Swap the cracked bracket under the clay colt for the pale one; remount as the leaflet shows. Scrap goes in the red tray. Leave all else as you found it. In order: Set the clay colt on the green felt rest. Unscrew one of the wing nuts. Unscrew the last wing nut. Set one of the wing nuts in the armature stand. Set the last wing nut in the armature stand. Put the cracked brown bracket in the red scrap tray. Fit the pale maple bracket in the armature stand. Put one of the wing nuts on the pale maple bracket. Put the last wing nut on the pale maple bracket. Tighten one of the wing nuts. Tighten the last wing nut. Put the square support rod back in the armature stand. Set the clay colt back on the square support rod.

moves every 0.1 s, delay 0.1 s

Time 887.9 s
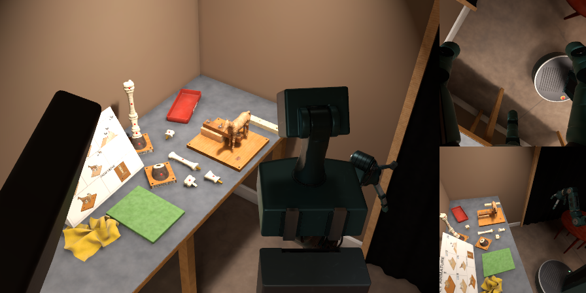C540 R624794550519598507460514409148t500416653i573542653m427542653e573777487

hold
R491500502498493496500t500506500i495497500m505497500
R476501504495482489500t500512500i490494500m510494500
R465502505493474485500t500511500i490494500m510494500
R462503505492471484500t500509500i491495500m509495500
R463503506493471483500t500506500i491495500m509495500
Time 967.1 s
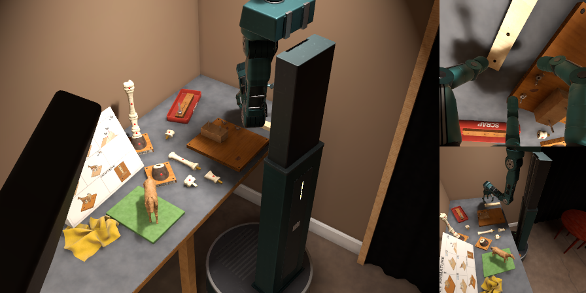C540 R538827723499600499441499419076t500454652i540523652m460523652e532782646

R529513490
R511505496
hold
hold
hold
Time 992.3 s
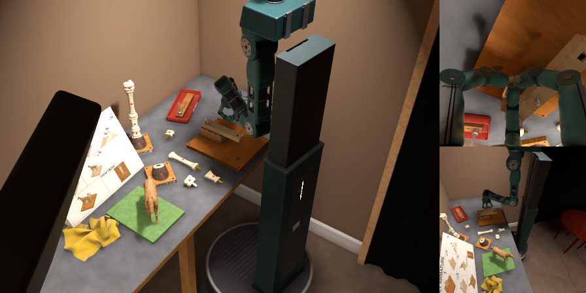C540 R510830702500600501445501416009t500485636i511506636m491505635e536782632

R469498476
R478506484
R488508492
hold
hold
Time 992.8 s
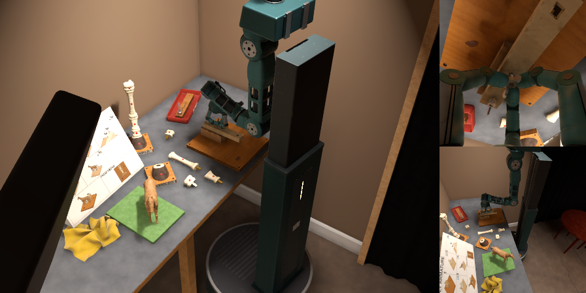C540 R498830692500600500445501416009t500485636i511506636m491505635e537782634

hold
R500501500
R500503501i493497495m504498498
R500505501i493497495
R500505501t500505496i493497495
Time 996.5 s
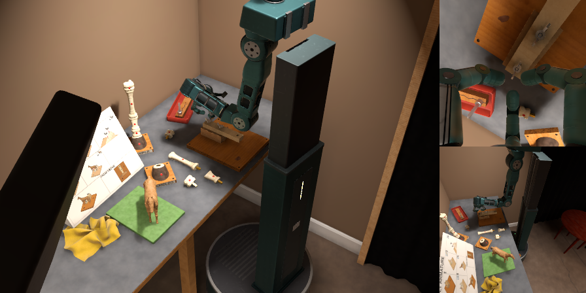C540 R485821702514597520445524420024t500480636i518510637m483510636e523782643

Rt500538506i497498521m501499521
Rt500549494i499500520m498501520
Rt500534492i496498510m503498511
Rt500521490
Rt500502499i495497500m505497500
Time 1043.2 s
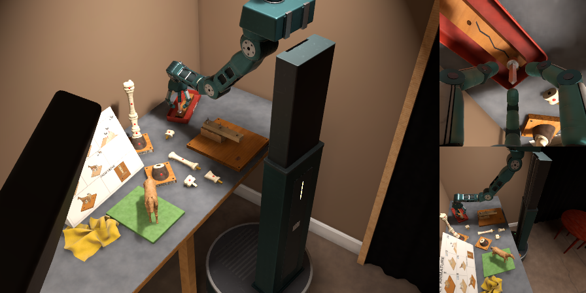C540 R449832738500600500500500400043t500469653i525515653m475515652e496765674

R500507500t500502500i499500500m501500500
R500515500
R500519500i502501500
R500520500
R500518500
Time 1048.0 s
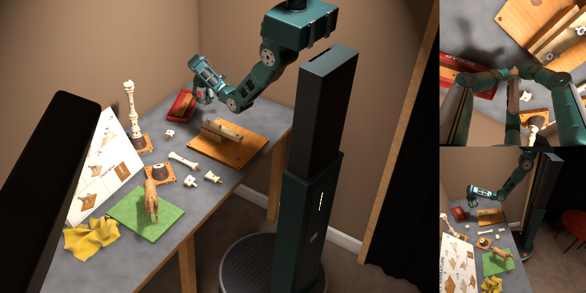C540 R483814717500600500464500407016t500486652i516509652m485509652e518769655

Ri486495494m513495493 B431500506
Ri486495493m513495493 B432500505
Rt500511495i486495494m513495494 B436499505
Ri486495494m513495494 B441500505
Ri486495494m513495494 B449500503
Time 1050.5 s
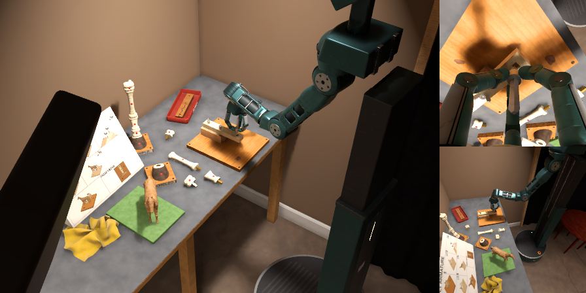C540 R518823681500600500466500406016t500486652i516509652m485509652e558770616

Ri485496493m514496493
Ri485496493m514496493
R499501500i485496493m514497493
R499503499501501499500i485496493m514497493
R500504498502502499500i485496493m514497493
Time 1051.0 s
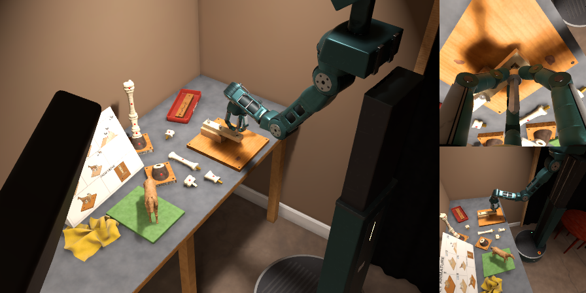C540 R518823681500600500466500406016t500486652i516509652m485509652e558770616

R500505497i485496493m515497493
R500505498i485496494m515497494
R500505500501500500500i485497493m515497494
R500505501i485497493m515497494
R500506500t500510495i485497493m515497493
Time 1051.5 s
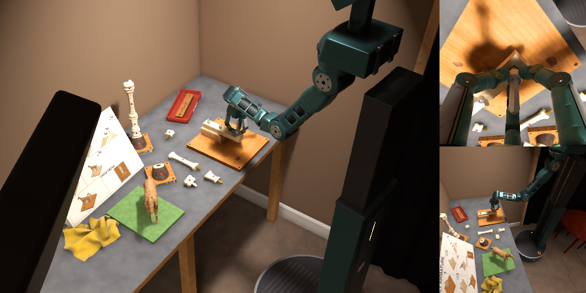C540 R518826680501600503465503406016t500486652i516509652m485509652e558771615

R500505500i485497493m515497493
R500505500i485497493m515497493
R500505500i485497493m515497493
R500506500i485497493m515497493
R500506500i485497493m515497493
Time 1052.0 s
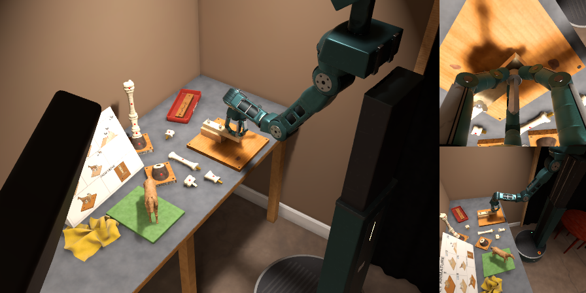C540 R518829680501600503465503406016t500486652i516509652m485509652e558771615

R500504500i485497493m515497493
Ri486498495m515497494
Ri486498494m514497494
Ri486498494m514497494
R500500500i486498494m515497493
Ri486498494m515497493
Ri484497493m515497493
Ri484497493m515497493
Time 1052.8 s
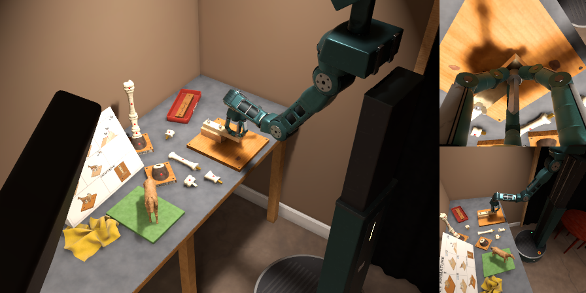C540 R518830680501600503465503406016t500486652i516509652m485508652e558771615

Ri484497493m515497493
Rt500506498i491498497m509499497
Rt500501500i499500500m501500500
Rt500499500i501500500m499500500
Rt500499500i501501500m499501500
Rt500498499i502501499m498501499
Rt500497500i502501500
Rt500490500i508504500m492504500
Rt500488500i510506500m491505500
Ri511506501m493504501
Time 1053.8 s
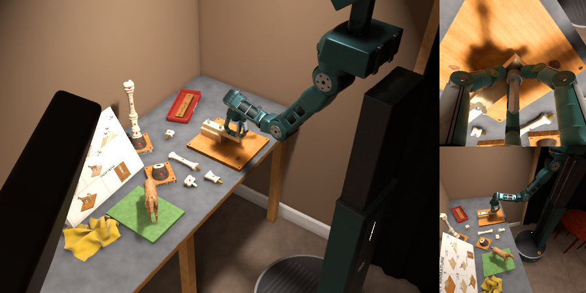C540 R518830680501600503465503406030t500478652i520512652m480512652e558771615

Rt500495500
Ri501500500
Ri498499500m498501500
R499492500i497498500
R500475500
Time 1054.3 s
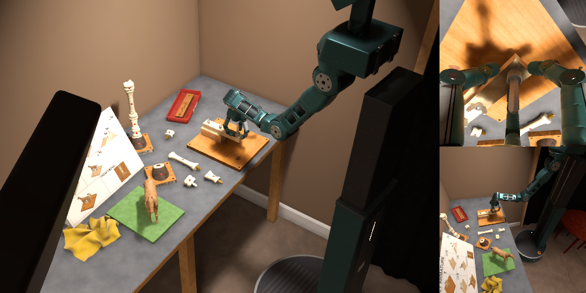C540 R518830680501600503465503406043t500471652i527516652m475514652e558771615

R499460499500500501500t500494500i504502500m494503500
R498455495500501503500t500489500i509505500m490506500
R492460486501502509500t500484500i514508500m486508500
R482470471503505520500t500483500i516509500m485509500
R475480459504507528500t500485500i514508500m486508500
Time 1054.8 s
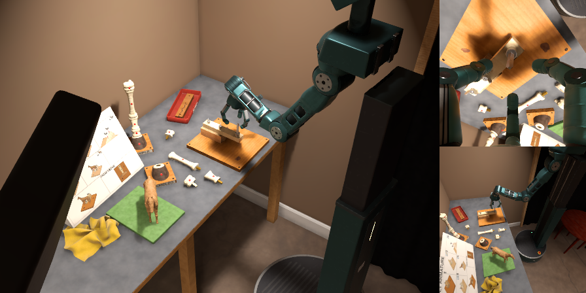C540 R515810676491599505463501407068t500457652i536521653m464521652e558772614

R472485453502507531500t500490500
R471487453499507529500
R470490454496507526500
R470494456493506523500
R469497455489506522500
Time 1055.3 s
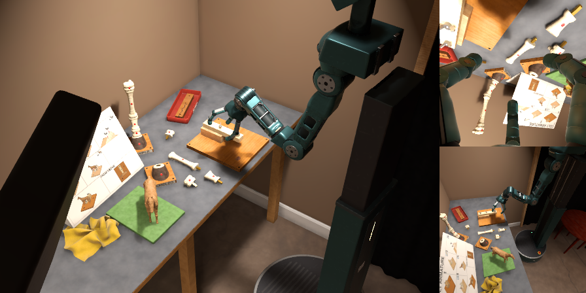C540 R499803653446583509455480413093t500445652i547527653m452528652e570779598

R469498455486505520500
R469499455485505517500
R470499455484505515500
R469500454483505513500
R468502454482506511500
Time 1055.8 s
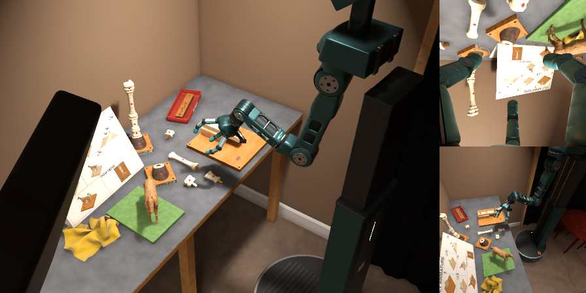C540 R483801629422563498458446427094t500445652i547527653m452528652e575781591

R469503456481506509500
R469505456480506507500
R468507455480507505500
R468509454479508502500
R468512454479508500500
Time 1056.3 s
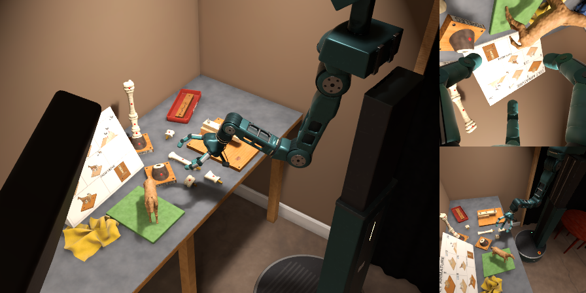C540 R466803605414550489459420456094t500445652i547527653m452528652e571781589

R468514455479508497500
R468516455480508496500
R474513464484507496500
R487507480491504497500
hold
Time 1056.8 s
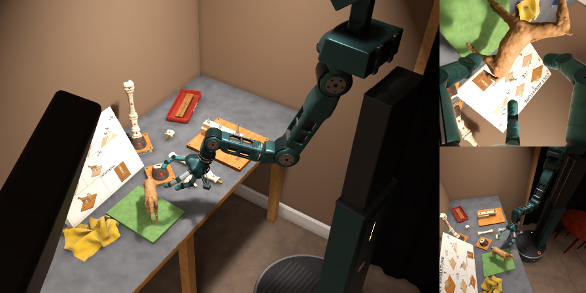C540 R451810583415550485451413490094t500445652i547527653m452528652e558777587

hold
hold
hold
R480511498
R462521495500501500500
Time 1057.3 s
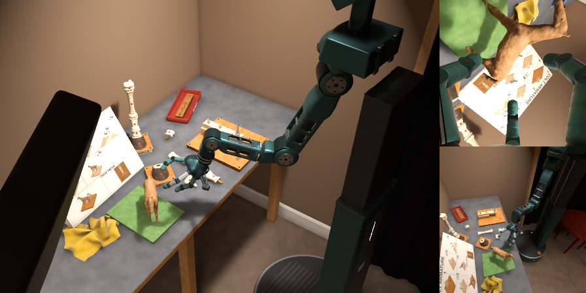C540 R451811583415550485450414491094t500445652i547527653m452528652e557777586

R458524494
R466520495
R475515497
R482510497
R491505498
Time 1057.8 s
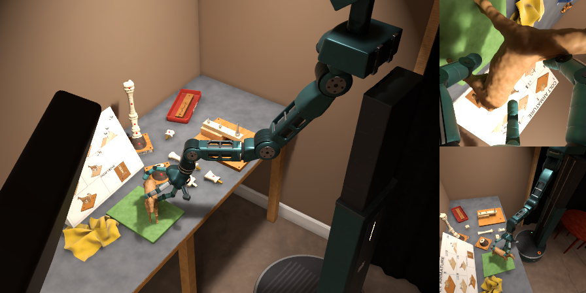C540 R433821581415550486450414492094t500445652i547527653m452528652e540768586

hold
R500501500500500500500
Rt500503500i498499500m503498500
Rt500509500i493496500m508496500
Rt500512500i490494500m511494500
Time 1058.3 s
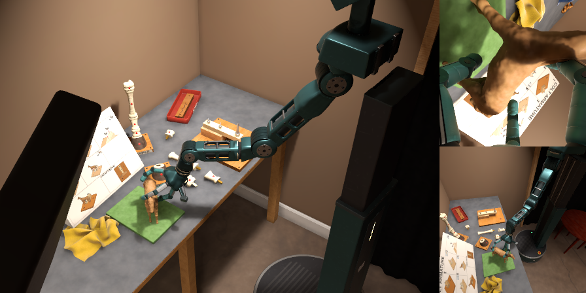C540 R432822580415550486451413491091t500446652i547527653m453527652e537766586

Rt500512500i490494500m510494500
Rt500512500i490494500m510494500
Rt500503500i496498500m503498500
R500499500t500506498i492495498m508495498
Rt500512496i485491495m516491495
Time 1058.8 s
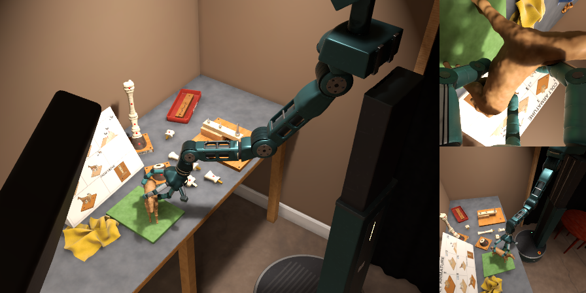C540 R432822580415550486451413491066t500458653i535520653m464521652e537766586

Rt500516495i481489493m519489493
Rm516491495
Rt500520495i484490494m516491494
Rm515492495
hold
R501498500
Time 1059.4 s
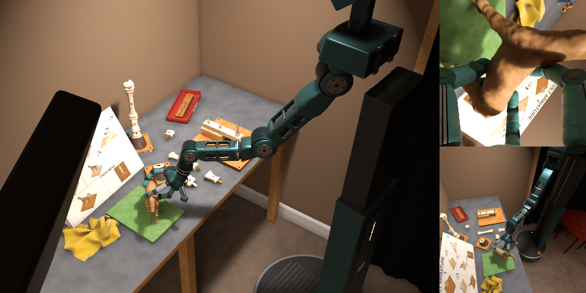C540 R432821580415550485451413491052t500458652i527516650m474515650e537766586

R502486502
R504472505500501500500
R512464514500504501500
R525466524500506500500
R534473532499508500500
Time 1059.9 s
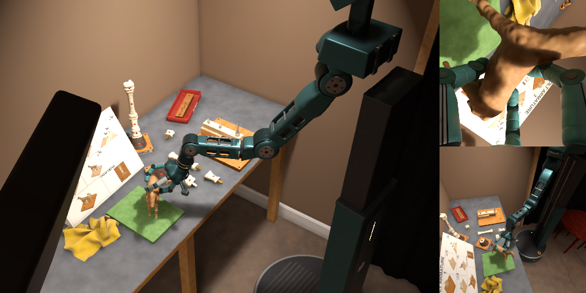C540 R434813583415551487450414492048t500457653i525514650m478513649e541768586

R536477535499508500500
R538482537500509500500
R538483537500509500500
R539485537500509500500
R539486537500509500500
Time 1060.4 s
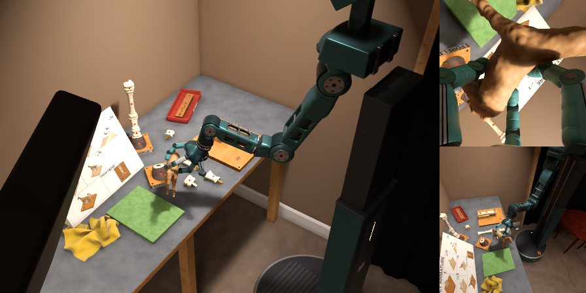C540 R453803601414552500448414500048t500457653i525514650m478512649e556776590

R539488538500509499500
R539490538500510499500
R539491538500510500500
R539493538500510500500
R539493539500509499500
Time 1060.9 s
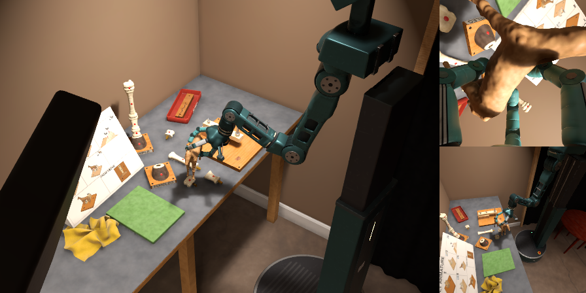C540 R473798620416553513448415509048t500457653i525514650m478512649e568780592

R540494539500509499500
R540495539500510499500
R540497538500510499500
R539498538500510499500
R539500538500510500500
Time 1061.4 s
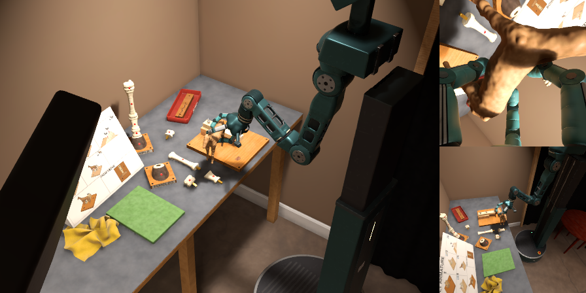C540 R494796641421555526448416518048t500457653i525514650m478512649e577781593

R540502538500509499500
R540504538500509499500
R540505538500510499500
R538507538500510499500
R533508538500509499500
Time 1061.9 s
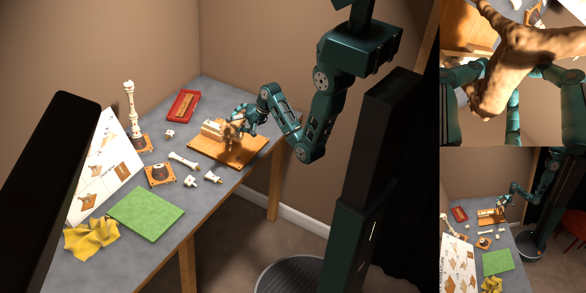C540 R514798661426555539451417527048t500457653i525514650m478512649e581781595

R524507538500508499500
R505505533500506499500
R487504526
R480507518
R483511511
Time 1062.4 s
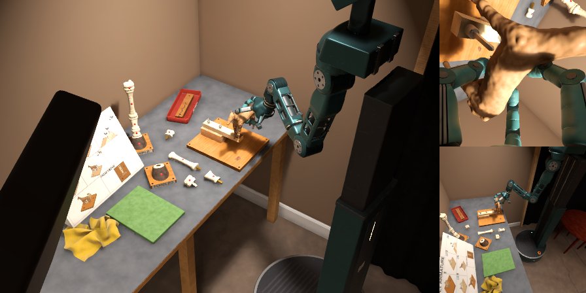C540 R522801679432556546454417532048t500457653i525514650m478512649e579780603

R491508505
hold
hold
hold
hold
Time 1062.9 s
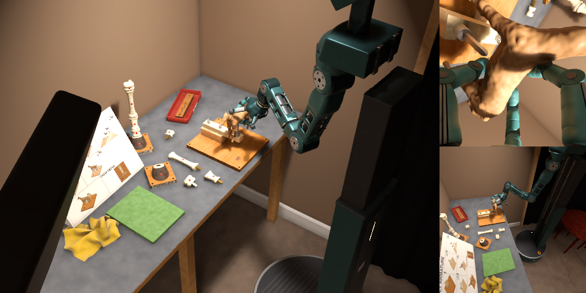C540 R517805682432556547454417532048t500457653i525514650m478512649e577779606

hold
R500500499500499500500
R501502500498497500500
R502504500497496500500
R501504500
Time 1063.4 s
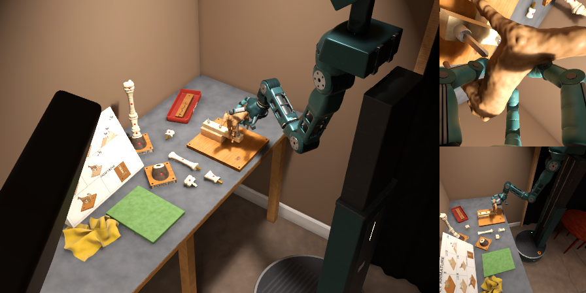C540 R517805682431557545453418532048t500457653i525514650m478512649e577779606

R501505499
R500505499
R500505499
R500504499
R501504500
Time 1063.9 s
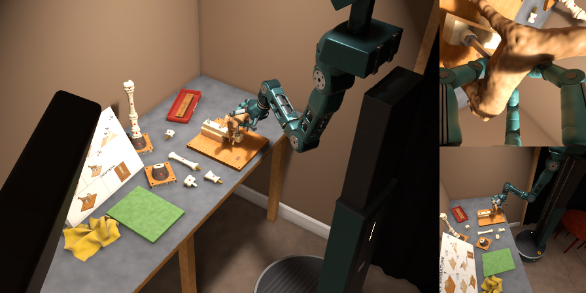C540 R517808682430558543452418532048t500457653i525514650m478512649e577779607

R501505500
R501505499
R500504499
R500504499
R501504500
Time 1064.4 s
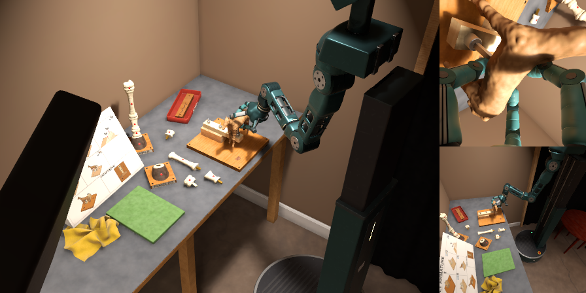C540 R517811682430558543452418532048t500457653i525514650m478512649e578779606

R501504500
R501504500
R500505499
R500504499
R501504499
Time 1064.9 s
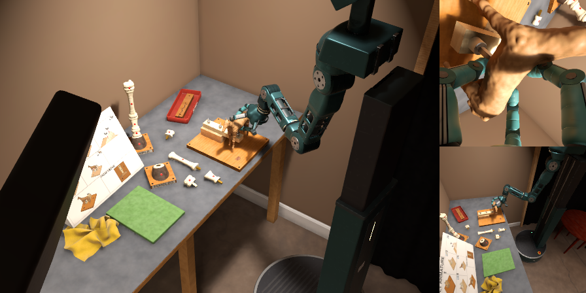C540 R517814683430558543452418532048t500457653i525514650m478512649e578779605

R501502500
hold
hold
R500499500
hold
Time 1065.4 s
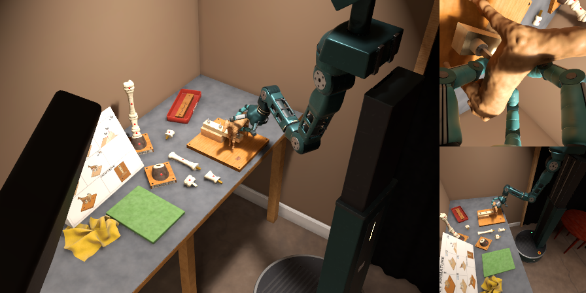C540 R517815683430557543453418532048t500457653i525514650m478512649e578779605

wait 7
Ri489494496m507496497
Rt500513497i498499499m499501500
Rt500498500i513508503m484509504
Rt500489500i522513503m475515504
Rt500487500i524514502m474515503
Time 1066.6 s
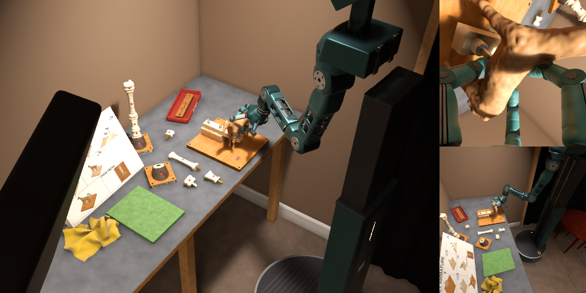C540 R517815683430558543452418532052t500456653i526515650m476514650e578779605

Rt500489500i515509500m484509500
Rt500496500i506503500m494503500
Rm499500500
R503499498t500501500
R514491491
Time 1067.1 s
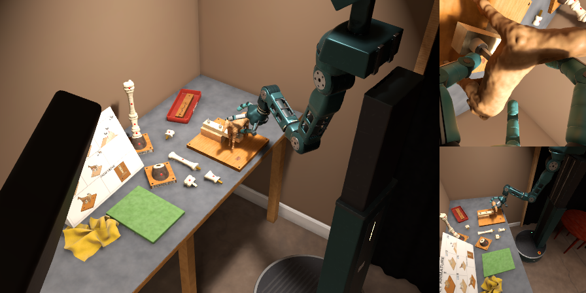C540 R517815683430558543452418532096t500444653i549528653m451528653e578779606

R525483484t500496500i503502500m496502500
R532477480501499501500t500494500i505503500m495503500
R534476479t500495500
R538477477502500503500
R540479475503500505500
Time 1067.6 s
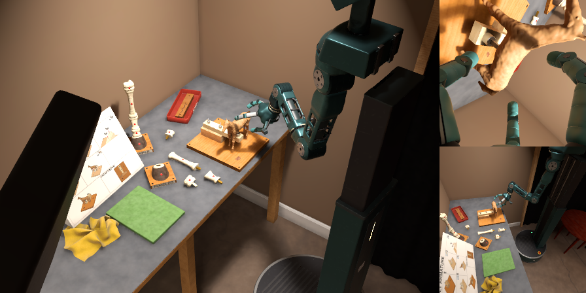C540 R530806675430557543453418531105t500439653i552530653m448530653e583781598

R542480474504500506500
R538481477503500506500
R524488486502500504500
R508496495
hold
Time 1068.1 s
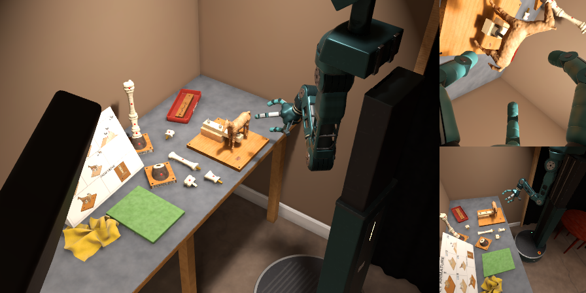C540 R548796664425548545460412527106t500439653i553531653m447531653e588782584

hold
hold
hold
R501500500
R501500500
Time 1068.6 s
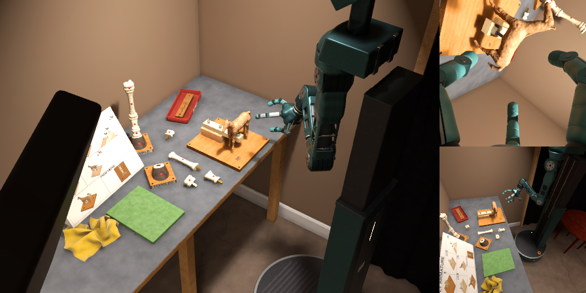C540 R548796664425548545460412527106t500439653i553531653m447531653e588782583

hold
hold
hold
hold
hold
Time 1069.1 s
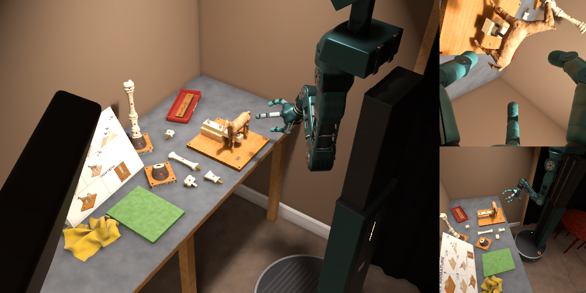C540 R548796664425548545460412527106t500439653i553531653m447531653e588782583

hold
hold
hold
hold
hold
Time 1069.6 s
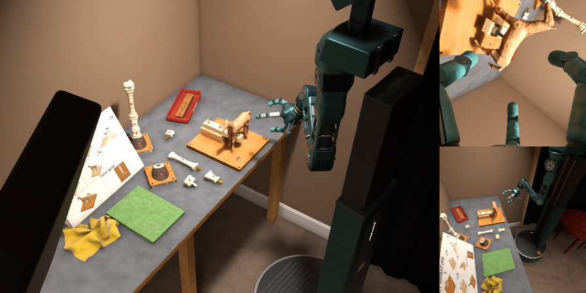C540 R548796664425548545460412527106t500439653i553531653m447531653e588782583

done
